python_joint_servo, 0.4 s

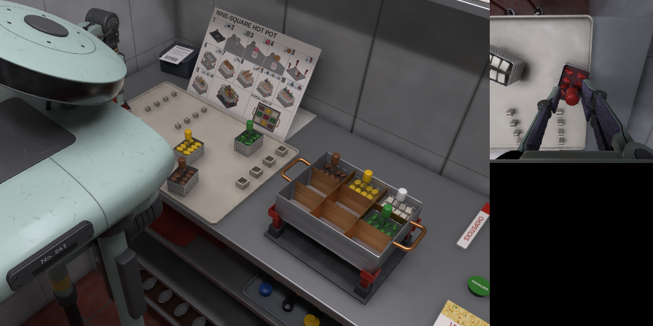R joints -95 100 81 79 -98 -101 15, 564 478 91, 0 0 -100, 1 100 0, 36. Torso joints 618. Base. Camera -165 -603 945, 59 45 -66, 64 -77 4
arm.servo_j([-1.655, 1.742, 1.406, 1.374, -1.708, -1.760, 0.262])
arm.gripper.move(0.036)
torso.move(0.618)
base.move(0.000, 0.000, 0.000)

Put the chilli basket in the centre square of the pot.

arm.gripper.move(0.010)
